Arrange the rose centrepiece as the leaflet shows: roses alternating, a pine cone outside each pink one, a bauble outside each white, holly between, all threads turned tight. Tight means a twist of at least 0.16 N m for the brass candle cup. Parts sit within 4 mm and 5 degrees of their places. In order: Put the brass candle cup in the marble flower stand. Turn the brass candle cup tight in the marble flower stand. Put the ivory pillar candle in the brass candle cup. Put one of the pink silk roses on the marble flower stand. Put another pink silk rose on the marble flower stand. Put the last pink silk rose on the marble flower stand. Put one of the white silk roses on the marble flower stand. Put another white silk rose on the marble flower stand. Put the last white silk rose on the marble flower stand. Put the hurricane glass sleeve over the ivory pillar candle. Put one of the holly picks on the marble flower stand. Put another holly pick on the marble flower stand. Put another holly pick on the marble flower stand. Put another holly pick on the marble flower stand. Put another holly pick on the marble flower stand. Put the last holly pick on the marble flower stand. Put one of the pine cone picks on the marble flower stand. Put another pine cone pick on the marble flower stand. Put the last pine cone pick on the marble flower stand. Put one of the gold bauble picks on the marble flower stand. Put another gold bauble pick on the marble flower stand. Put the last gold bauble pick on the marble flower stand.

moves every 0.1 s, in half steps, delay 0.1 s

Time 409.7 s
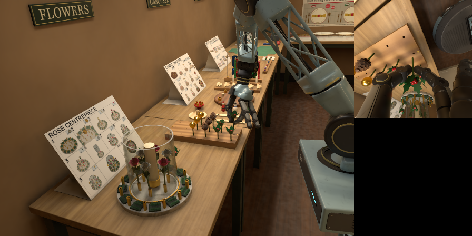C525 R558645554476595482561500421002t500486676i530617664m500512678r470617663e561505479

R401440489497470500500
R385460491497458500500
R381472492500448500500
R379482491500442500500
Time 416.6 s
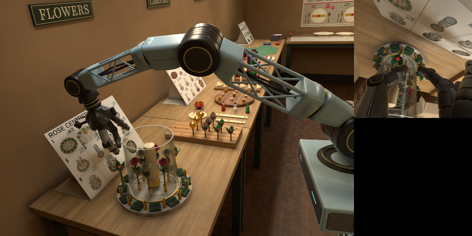C525 R434634488530595500498500600022t500476676i530624657m500521678r470622659e517537445

R571504591500478500500r500503497
R569506590501472501500
R569508584500466503500
R569506573500462503500r500503497
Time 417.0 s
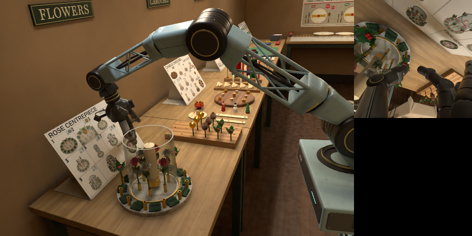C525 R447635504529596505483500598022t500476676i530624657m500521678r470623659e522531449

R573506569501460501500
R575506563501460501500
R581506557500460503500
R585508553499460501500
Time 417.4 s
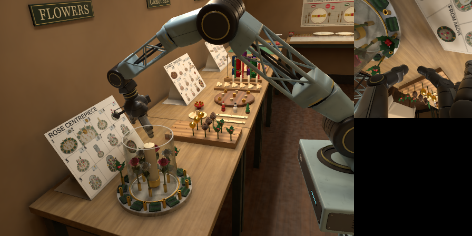C525 R463637519524596513453500588022t500476676i530624657m500521678r470622659e533518454

R590506544499460501500
R592506537499462501500
R596506530500462503500
R597508525499462501500
